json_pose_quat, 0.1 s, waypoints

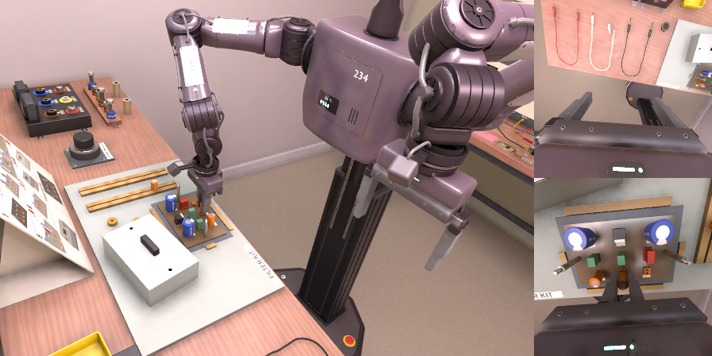R 369 -194 54, 0 0 -100, -10 -99 0, 17. L 432 341 429, 0 0 -100, 0 -100 0, 110. Base. Camera 870 486 789, -59 -55 -59, -74 65 14
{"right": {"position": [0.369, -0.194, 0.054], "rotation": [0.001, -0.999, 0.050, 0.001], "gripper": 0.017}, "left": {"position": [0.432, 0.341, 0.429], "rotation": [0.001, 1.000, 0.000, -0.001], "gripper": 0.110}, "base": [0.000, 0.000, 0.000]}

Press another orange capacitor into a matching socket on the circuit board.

{"right": {"position": [0.369, -0.195, 0.054], "rotation": [-0.002, -0.998, 0.056, 0.000], "gripper": 0.000}}
